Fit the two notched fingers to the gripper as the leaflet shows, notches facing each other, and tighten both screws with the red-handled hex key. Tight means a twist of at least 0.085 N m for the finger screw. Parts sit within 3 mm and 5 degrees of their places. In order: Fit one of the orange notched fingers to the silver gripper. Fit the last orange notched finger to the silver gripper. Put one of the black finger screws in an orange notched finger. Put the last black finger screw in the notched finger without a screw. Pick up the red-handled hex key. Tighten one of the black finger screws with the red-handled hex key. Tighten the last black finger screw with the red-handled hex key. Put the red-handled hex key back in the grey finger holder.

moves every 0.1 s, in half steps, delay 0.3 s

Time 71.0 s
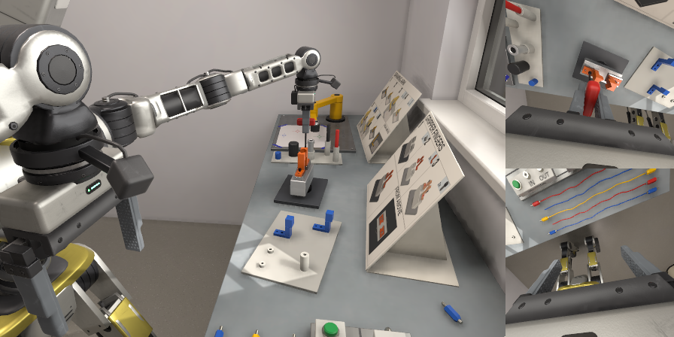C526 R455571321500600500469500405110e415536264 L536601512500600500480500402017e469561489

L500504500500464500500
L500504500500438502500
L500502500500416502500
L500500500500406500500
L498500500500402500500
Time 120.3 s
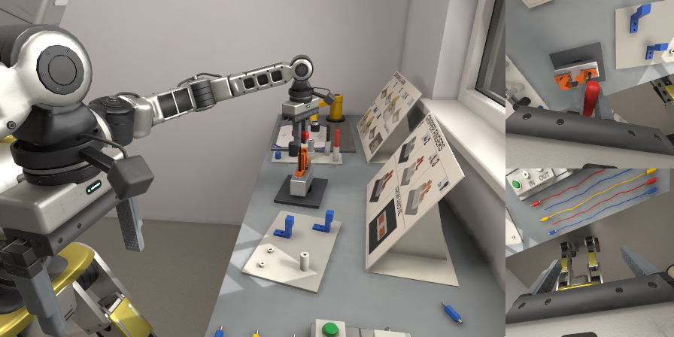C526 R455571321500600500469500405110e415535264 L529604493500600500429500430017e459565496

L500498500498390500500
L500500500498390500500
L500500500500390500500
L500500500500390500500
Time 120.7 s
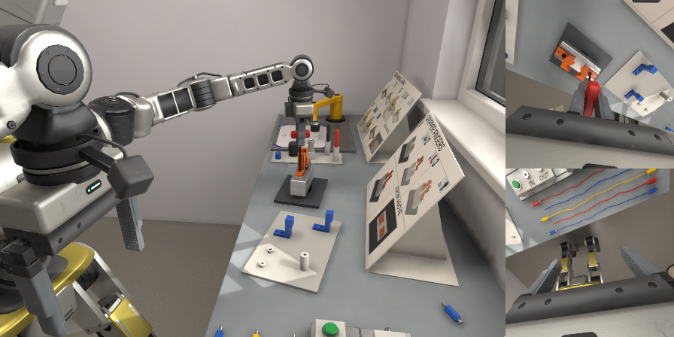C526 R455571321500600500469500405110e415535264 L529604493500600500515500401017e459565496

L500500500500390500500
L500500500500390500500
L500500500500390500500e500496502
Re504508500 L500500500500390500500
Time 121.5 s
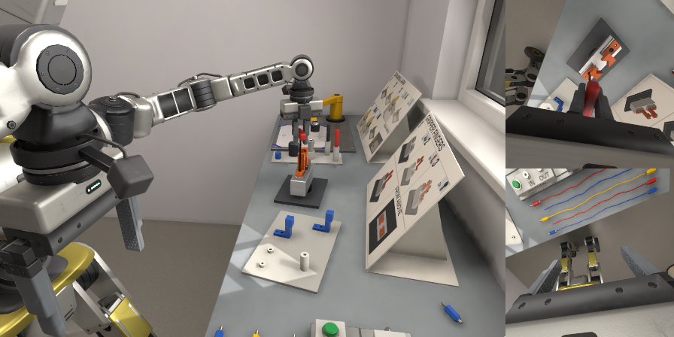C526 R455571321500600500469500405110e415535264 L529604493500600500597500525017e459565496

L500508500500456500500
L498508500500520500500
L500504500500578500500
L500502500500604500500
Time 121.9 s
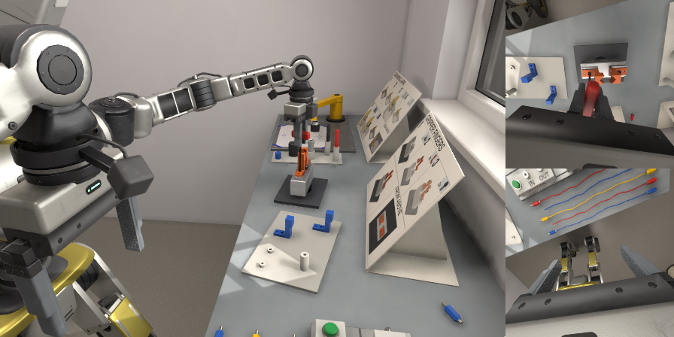C526 R455571321500600500469500405110e415536264 L529604493500600500559500581017e459565497

L500502500500608500500
L500502500500608500500
L500502500500608500500
L500502500500606500500
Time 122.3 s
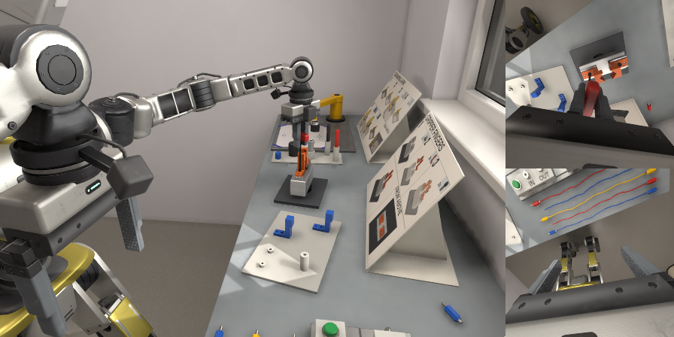C526 R455571321500600500469500405110e415536264 L529605493500600500585500553017e459565497

L500502500500606500500
L500502500500608500500
L500502500500608500500
L500502500500608500500
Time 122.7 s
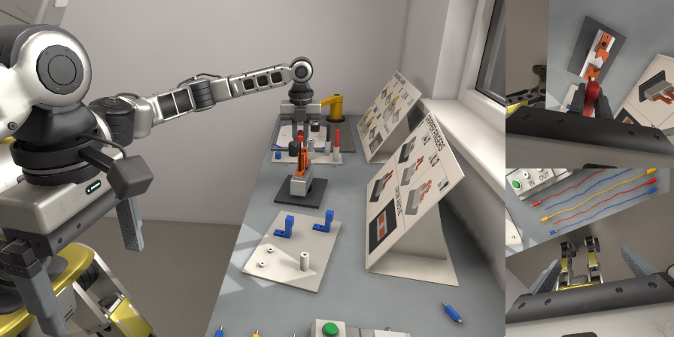C526 R455571321500600500469500405110e415536264 L529606493500600500597500475017e458565497

L500502500500606500500e500496502
L500502500500606500500
L500502500500608500500
L500502500500608500500
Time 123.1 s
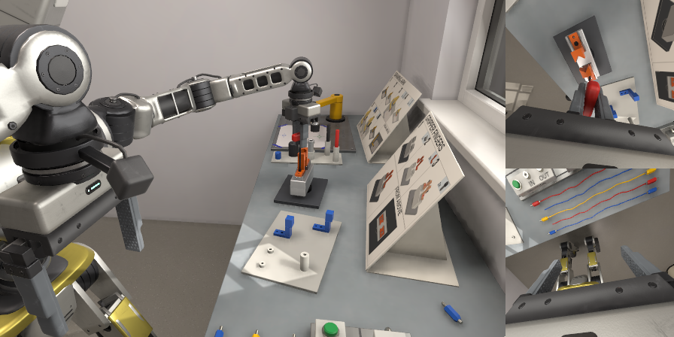C526 R455571321500600500469500405110e415536264 L529606493501600500548500412017e458566497

L500502500502608500500
L500502500502608500500
L500502500500606502500
L500502500500606502500
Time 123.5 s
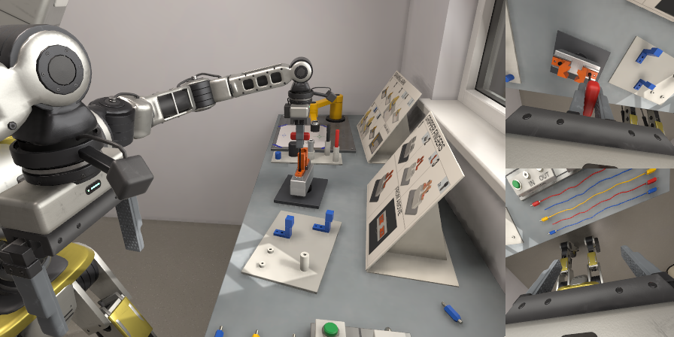C526 R455571321500600500469500405110e415536264 L529606493501600500469500405017e458565497

L500502500500608500500
L500502500500608500500e498494502
L500502500500606500500
L500502500500606500500
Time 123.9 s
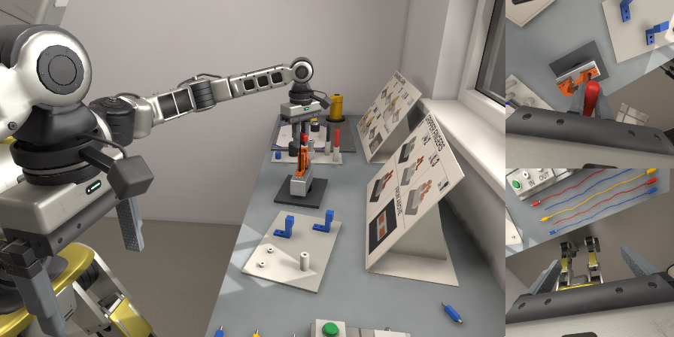C526 R455571321500600500469500405110e415536264 L529606493500600500410500457017e459566497

L500502500500608500500
L500502500500608500500
L500502500500600500500
L500502500500562500500
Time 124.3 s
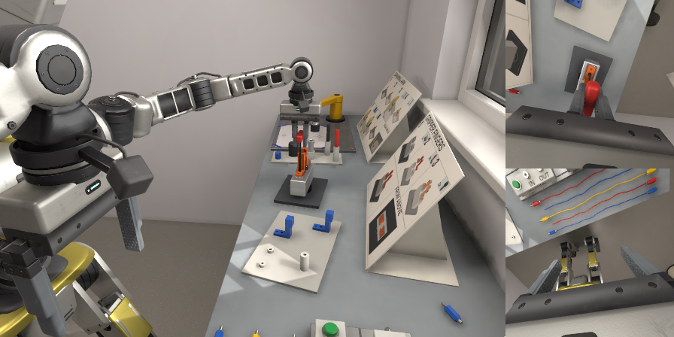C526 R455571321500600500469500405110e415535264 L529606493500600500404500527017e458565497

L500502500500522500500
hold
hold
L500496500500482500500
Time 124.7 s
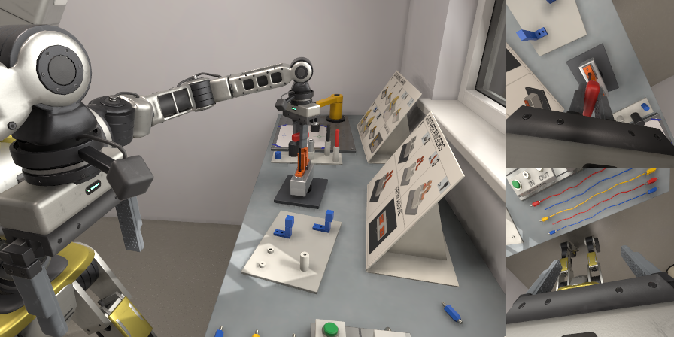C526 R455571321500600500469500405110e415535264 L529606493500600500448500585017e458565497

L500490500500462500500
L500490500500432500500
L500494500500404500500
L500500500500392500500
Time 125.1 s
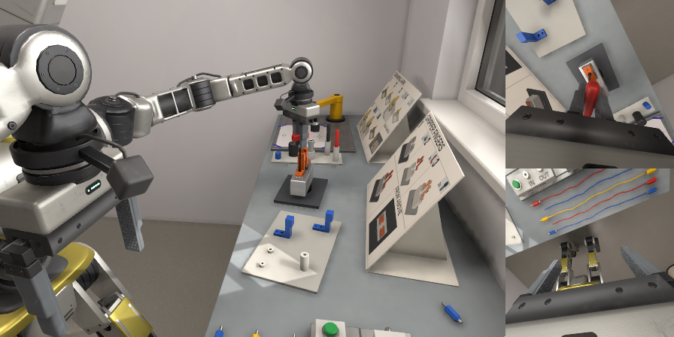C526 R455571321500600500469500405110e415535264 L529606493500600500447500585017e458565497

L500500500500390500500
L500500500500390500500e502496502
L500500500500392500500
L502498500500390500500
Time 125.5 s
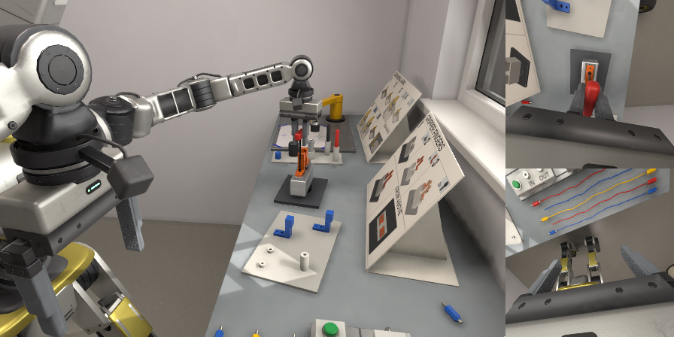C526 R455571321500600500469500405110e415535264 L529604493500600500407500536017e459565497

L500500500500390500500
L500500500500390500500
L500500500500390500500
L500500500498390500500
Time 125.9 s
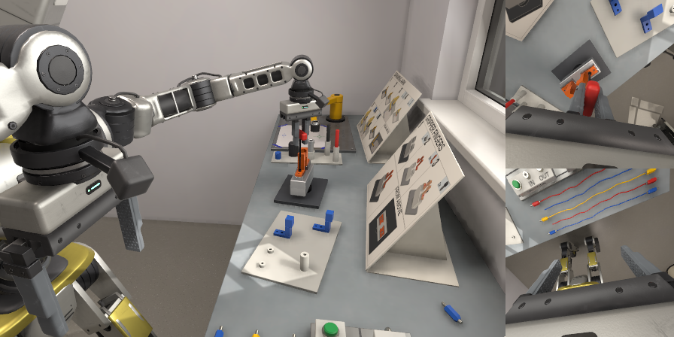C526 R455571321500600500469500405110e415535264 L529604493500600500406500465017e459565496

L500500500500390500500
Re500500502 L500500500500390500500e498494502
L500500498500390500500
L500498500500390500500
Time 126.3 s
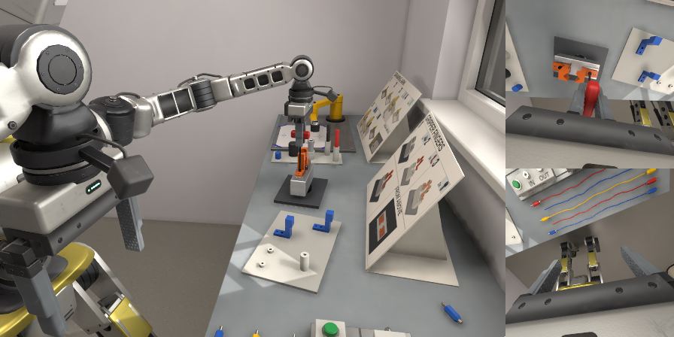C526 R455571321500600500469500405110e415535264 L529604493500600500474500403017e459565496

L500500500500392500500
L500500502500390500500
L500500500500390500500
L500500500500390500500
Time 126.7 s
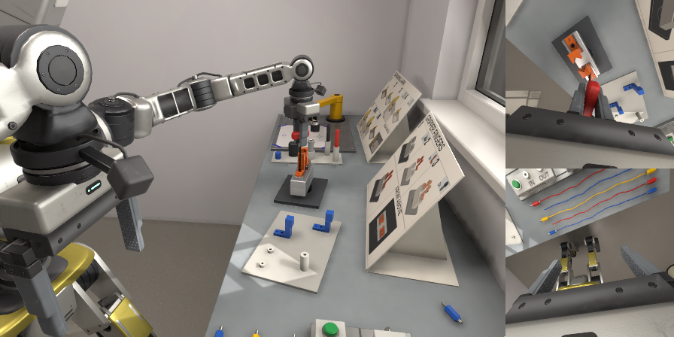C526 R455571321500600500469500405110e415535264 L529604493500600500554500416017e459565496

L500500500500390500500
L500500500500390500500
L500500500500390500500
L500500500500390500500
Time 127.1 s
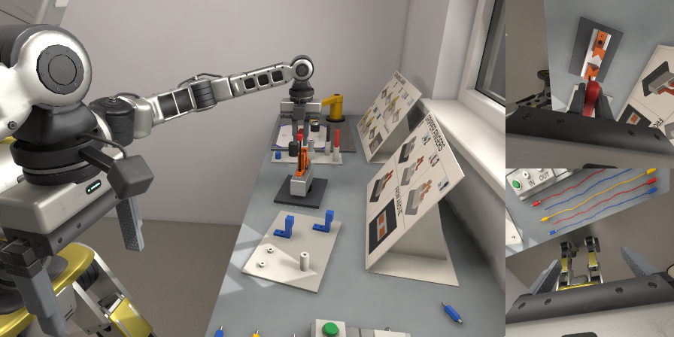C526 R455571321500600500469500405110e415535264 L529604493500600500599500484017e459565496

L500500500500396500500e498494504
L500506500502420500500
L500510500500456500500
L500508500500520500500
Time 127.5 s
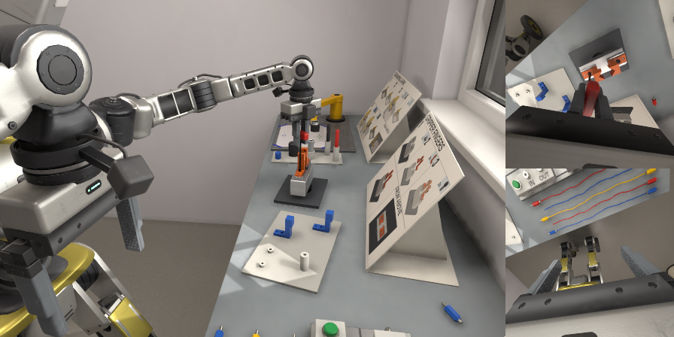C526 R455571321500600500469500405110e415535264 L529604493500600500584500554017e459566496

L500504500500578500500
L500502500500602500500
L500502500500604500500
L500502500500604500500
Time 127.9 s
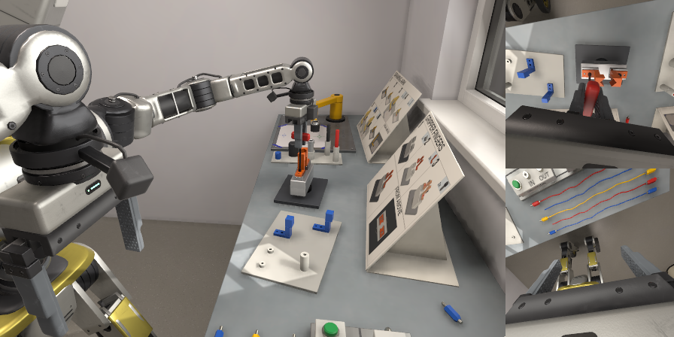C526 R455571321500600500469500405110e415535264 L529606493500600500558500582017e459565497

L500502500500604500500
L500502500500604500500
L500502500500606500500
L500502500500606500500
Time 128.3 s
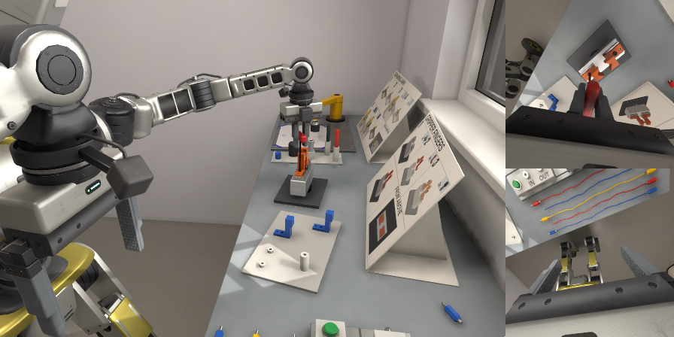C526 R455571321500600500469500405110e415535264 L529606493500600500598500517017e459566497

L500502500500604500500
L500502500500604500500
L500502500500606500500e500496502
L500502500500606502500
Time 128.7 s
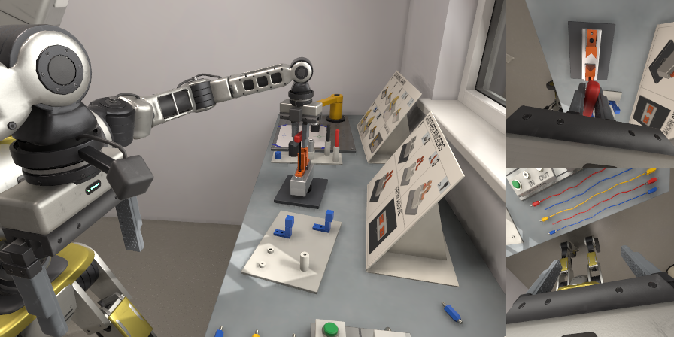C526 R455571321500600500469500405110e415535264 L529606493500600500586500450017e458566497

L500502500500604502500
L500502500500604500500
L500502500500604500500
L500502500500606500500
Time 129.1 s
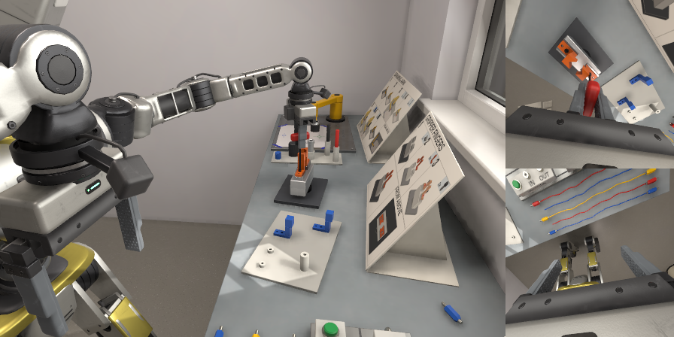C526 R455571321500600500469500405110e415535264 L529606493500600500515500401017e458565497

L500502500500606500500
L500502500500604500500
L500502500500604500500e500494502
L500502500500606500500
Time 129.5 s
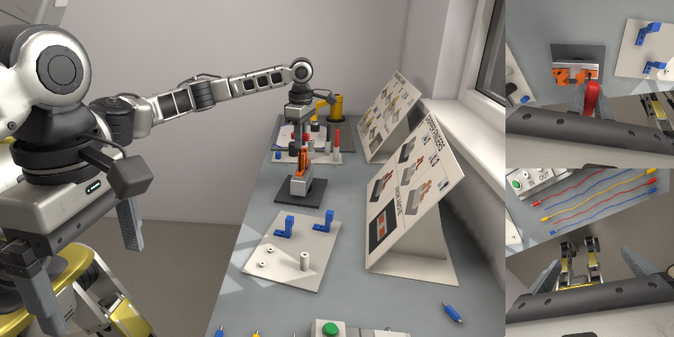C526 R455571321500600500469500405110e415535264 L529606493500600500439500420017e458566497

L500502500500606500500
L500502500500604500500
L500502500500596500500
L500502500500560500500
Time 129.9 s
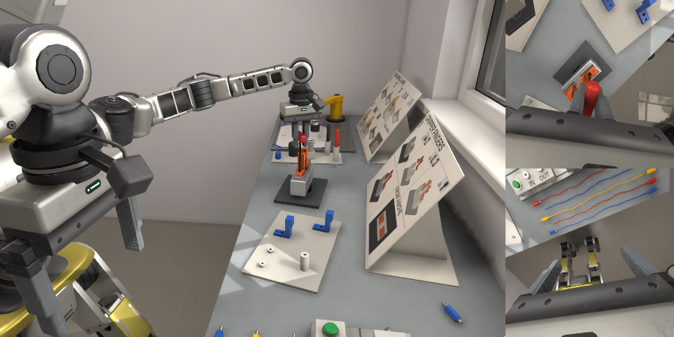C526 R455571321500600500469500405110e415535264 L529606493500600500401500488017e458565497

L500502500500522500500
hold
hold
L500502500500528500500
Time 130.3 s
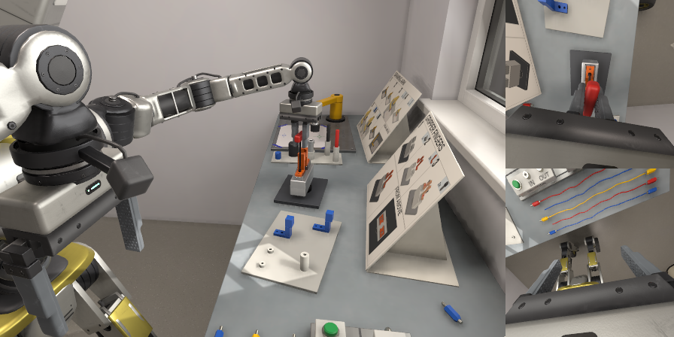C526 R455571321500600500469500405110e415535264 L529606493500600500414500550017e458565497

L500502500500556500500
L500502500500566500500
L500502500500564500500
L500502500500542500500
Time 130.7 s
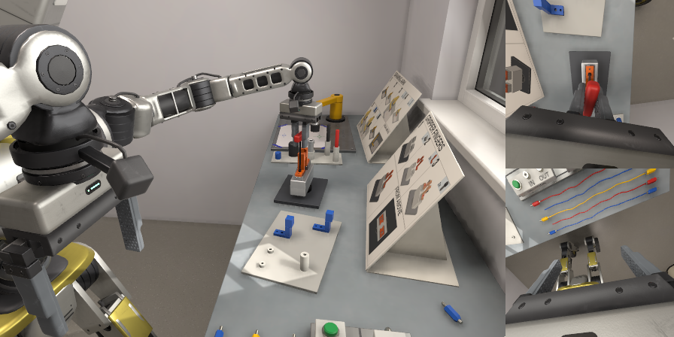C526 R455571321500600500469500405110e415535264 L529606493500600500416500554017e458565497

hold
hold
L500500500500492500500
L500498500500482500500
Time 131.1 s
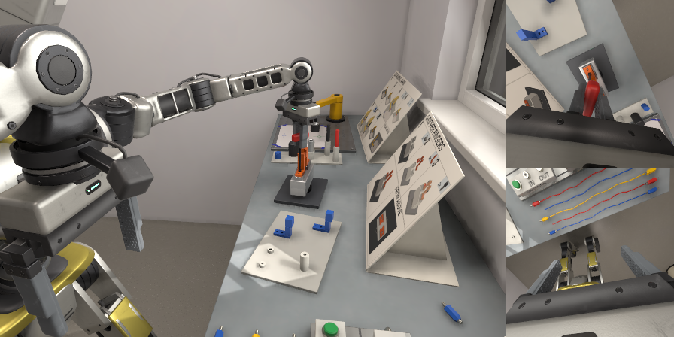C526 R455571321500600500469500405110e415535264 L529606493500600500449500586017e458565497

L500488500500486500500
L500476496500492500500
L497476474500492500500
L495484446500488502500
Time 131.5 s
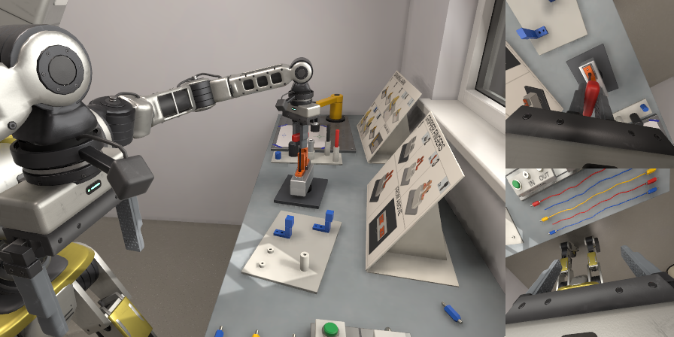C526 R455571321500600500469500405110e415535264 L529606493500600500446500584017e458565497

L494492424500484500500e508496498
L491498408500484500500e508496498
L489504402498484500500
L491508400498486500500
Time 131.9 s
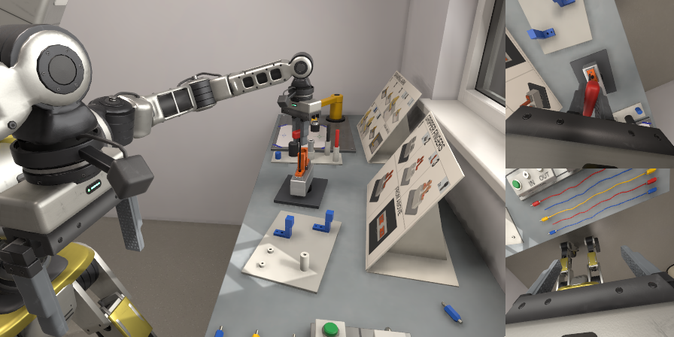C526 R455571321500600500469500405110e415535264 L528602487500600500438500579017e459565496

L491510402498486500500
L491512402500484502500
L491512402500484502500
L491514402500484500500
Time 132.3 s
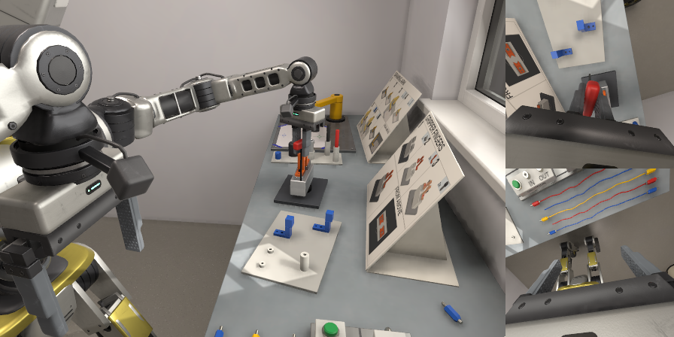C526 R455571321500600500469500405110e415536264 L527602467500600500429500571017e462565494

L491514404498484500500
L491516404498484500500
L493518404500484500500
L493520406500486500500e540508452
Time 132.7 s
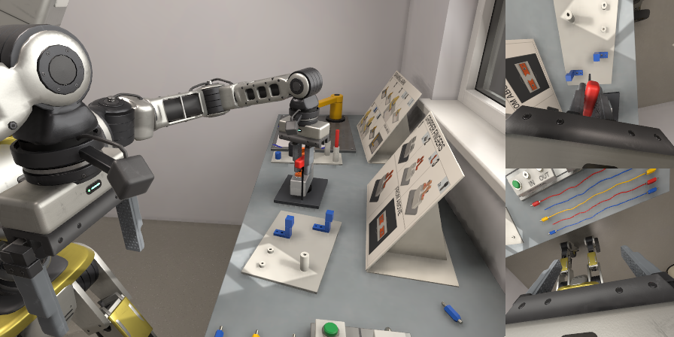C526 R455571321500600500469500405110e415535264 L524605445500600501421500562017e470568488

L491520414500486500500
L492518424498484500500
L495518446498484500500
L498516466500486500500
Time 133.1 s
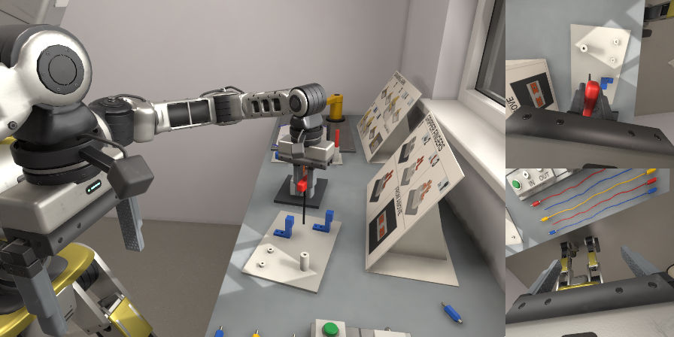C526 R455571321500600500469500405110e415535264 L523609424500600500415500552017e479571478

L499510482500492500500
L500504494
hold
hold
